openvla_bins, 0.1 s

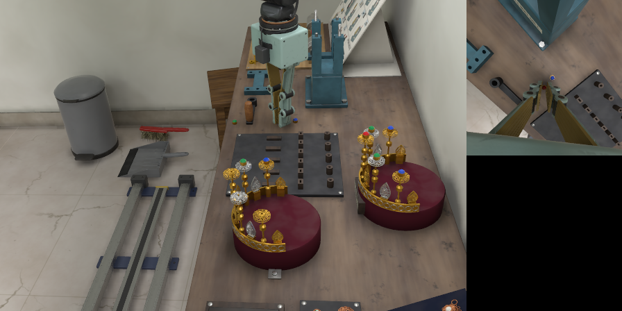R 124 -101 1369, 8 82 57, 55 44 -71, 11. Camera 730, -8 -82 -57

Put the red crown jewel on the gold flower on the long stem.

128 126 127 128 128 128 0
